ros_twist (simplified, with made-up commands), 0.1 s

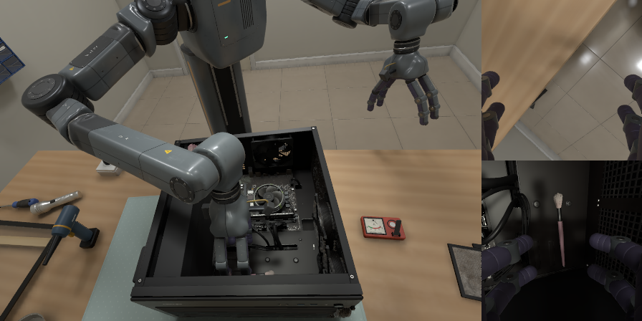R 624 -422 115, 27 -21 -94, 74 -57 34, 68, tips 22 -44 173, 22 43 173, -22 43 173, -22 -43 173. L 606 241 138, 29 -8 -95, -95 12 -30, 151, tips 22 88 176, 22 -88 176, -22 -88 176, -22 88 176. Camera 836 -461 681, -59 29 -75, 59 79 -16

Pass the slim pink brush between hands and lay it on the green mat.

right_twist: {linear: {x: 0.000, y: 0.000, z: 0.000}, angular: {x: 0.00, y: 0.00, z: 0.00}}
right_gripper: {position: 0.067}
right_thumb: {thumb_x: 0.000, thumb_y: 0.020, thumb_z: -0.027}
right_index: {index_x: 0.000, index_y: -0.022, index_z: -0.035}
right_middle: {middle_x: 0.000, middle_y: -0.022, middle_z: -0.035}
right_ring: {ring_x: 0.000, ring_y: 0.022, ring_z: -0.035}
left_twist: {linear: {x: 0.000, y: 0.000, z: 0.000}, angular: {x: 0.00, y: 0.00, z: 0.00}}
left_gripper: {position: 0.151}
left_thumb: {thumb_x: 0.000, thumb_y: -0.020, thumb_z: 0.000}
left_index: {index_x: 0.000, index_y: 0.020, index_z: 0.000}
left_middle: {middle_x: 0.000, middle_y: 0.020, middle_z: 0.000}
left_ring: {ring_x: 0.000, ring_y: -0.020, ring_z: 0.000}
